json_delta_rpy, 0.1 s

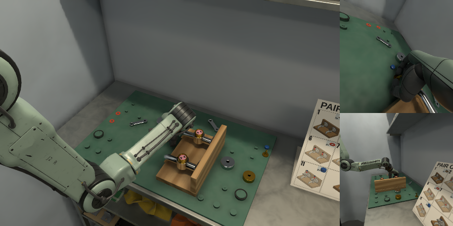R 596 73 8, 0 0 -100, 64 77 1, 7, tips 22 37 128, 24 73 131, 8 52 86, -13 48 76. Base. Camera 7 -443 841, 56 49 -66, 64 -77 -3

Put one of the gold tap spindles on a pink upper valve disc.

{"arm": {"grip": 0.00, "middle": {"middle_x": 0.5, "middle_y": 0.1, "middle_z": -1.7}}}
